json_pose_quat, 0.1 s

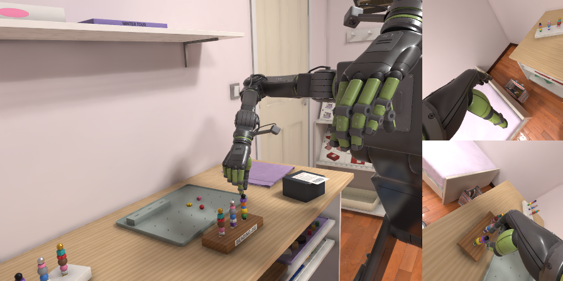R 358 -275 133, 0 0 -100, 83 56 0, 9, tips 15 30 124, 16 64 126, 6 44 74, -10 40 67, -21 39 59. L 509 228 404, 0 0 -100, -100 0 0, 96, tips 15 12 123, 21 -106 124, 4 -106 125, -13 -107 122, -28 -104 102. Base. Camera 934 502 511, -51 -83 -22, -84 53 -7
{"right": {"position": [0.358, -0.275, 0.133], "rotation": [0.001, 0.469, 0.883, 0.001], "gripper": 0.009, "thumb": [0.015, 0.030, 0.124], "index": [0.016, 0.064, 0.126], "middle": [0.006, 0.044, 0.074], "ring": [-0.010, 0.040, 0.067], "little": [-0.021, 0.039, 0.059]}, "left": {"position": [0.509, 0.228, 0.404], "rotation": [0.001, 0.707, -0.707, -0.001], "gripper": 0.096, "thumb": [0.015, 0.012, 0.123], "index": [0.021, -0.106, 0.124], "middle": [0.004, -0.106, 0.125], "ring": [-0.013, -0.107, 0.122], "little": [-0.028, -0.104, 0.102]}, "base": [0.000, 0.000, 0.000]}

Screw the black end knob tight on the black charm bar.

{"right": {"position": [0.357, -0.275, 0.137], "rotation": [0.000, 0.469, 0.883, 0.001], "gripper": 0.010, "thumb": [0.015, 0.029, 0.125]}, "left": {"position": [0.509, 0.227, 0.404], "rotation": [0.000, 0.707, -0.707, 0.000]}}
